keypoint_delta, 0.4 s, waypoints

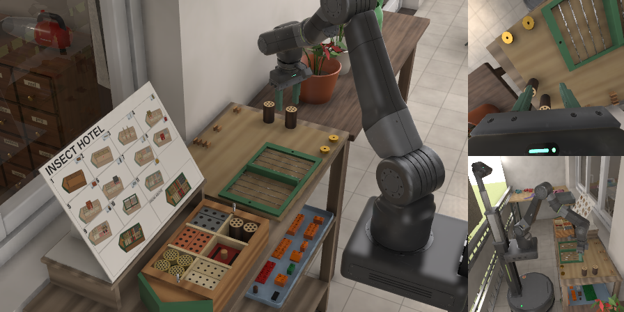R 160 1025 1728, 1 100 2, -80 2 -60, 54. Base. Camera 1995, 0 58 82, 100 0 0

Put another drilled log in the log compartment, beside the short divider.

R521521560499502492494499498 B500500500
